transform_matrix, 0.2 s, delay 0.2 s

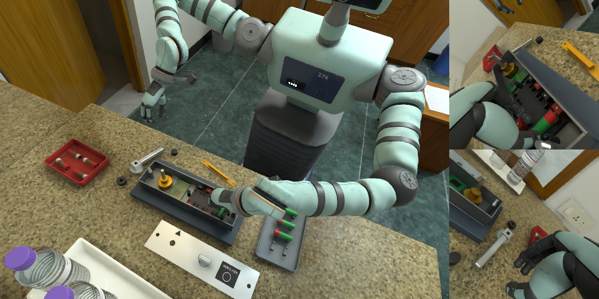R 487 -351 112, 0 0 -100, 99 -15 0, 19, tips 13 24 104, 20 55 105, 6 55 105. L 611 -31 60, 0 0 -100, -11 99 0, 5, tips 13 -27 104, 13 -52 105, 5 -36 62. Base. Camera 852 72 646, -56 -27 -79, -52 85 8
right matrix: 0.150 0.989 0.002 0.487 0.989 -0.150 -0.002 -0.351 -0.002 0.003 -1.000 0.112; gripper: 0.019; thumb: 0.013 0.024 0.104; index: 0.020 0.055 0.105; middle: 0.006 0.055 0.105
left matrix: -0.994 -0.111 0.000 0.611 -0.111 0.994 0.002 -0.031 -0.001 0.002 -1.000 0.060; gripper: 0.005; thumb: 0.013 -0.027 0.104; index: 0.013 -0.052 0.105; middle: 0.005 -0.036 0.062
base: 0.000 0.000 0.000

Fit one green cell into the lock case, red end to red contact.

right matrix: 0.150 0.989 0.002 0.487 0.989 -0.150 -0.002 -0.351 -0.002 0.002 -1.000 0.111; middle: 0.006 0.056 0.105
left matrix: -0.994 -0.110 -0.001 0.611 -0.110 0.994 0.003 -0.032 0.000 0.003 -1.000 0.048; gripper: 0.006; thumb: 0.013 -0.026 0.104
